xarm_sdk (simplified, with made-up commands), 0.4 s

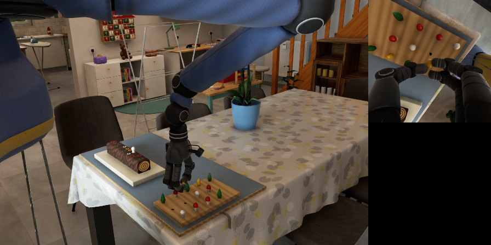R 497 -344 91, 1 0 -100, -99 15 -1, 3, tips 0 -15 158, 15 12 160, -15 8 159. Camera -399 -737 670, 87 36 -34, 37 -93 -4
arm.set_servo_cartesian([497.3, -344.3, 90.9, -179.4, 0.2, -98.3])
arm.set_gripper_position(15)
arm.move_thumb(0.0, -15.0, 158.1)
arm.move_index(15.2, 12.4, 160.2)
arm.move_middle(-15.2, 7.9, 159.0)

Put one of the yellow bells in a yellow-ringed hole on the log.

arm.set_servo_cartesian([555.4, -257.7, 143.4, -179.7, 0.0, -101.9])
arm.set_gripper_position(1)
arm.move_thumb(0.0, -13.1, 156.7)
arm.move_index(15.2, 9.1, 158.8)
arm.move_middle(-15.2, 8.5, 159.0)
